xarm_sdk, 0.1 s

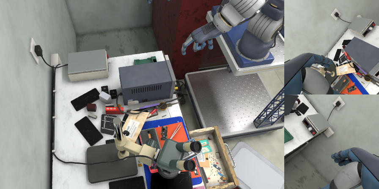R 610 -166 1014, 0 0 -100, 100 0 0, 81, tips 13 -10 103, 18 89 104, 3 90 105, -11 90 102. L 585 299 1143, 0 0 -100, -100 0 0, 81, tips 13 9 103, 20 -87 105, 5 -89 105, -9 -33 57. Camera 885 840 1759, -10 -53 -84, -98 18 0
right.set_servo_cartesian([610.1, -165.6, 1014.1, -179.9, 0.0, 90.0])
right.set_gripper_position(850)
right.move_thumb(12.5, -10.3, 103.3)
right.move_index(17.8, 89.0, 104.3)
right.move_middle(3.3, 89.6, 105.3)
right.move_ring(-10.6, 89.9, 102.2)
left.set_servo_cartesian([585.1, 298.8, 1142.8, 179.8, 0.1, -90.2])
left.set_gripper_position(850)
left.move_thumb(12.7, 9.4, 103.5)
left.move_index(19.8, -87.4, 104.6)
left.move_middle(5.3, -88.6, 105.3)
left.move_ring(-8.6, -33.0, 57.0)

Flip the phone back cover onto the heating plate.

left.set_servo_cartesian([589.1, 302.9, 1139.7, 178.8, 1.3, -93.3])
left.set_gripper_position(630)
left.move_thumb(12.7, -4.3, 104.6)
left.move_index(19.8, -72.6, 105.3)
left.move_middle(5.3, -75.8, 105.3)
left.move_ring(-8.6, -33.7, 55.8)
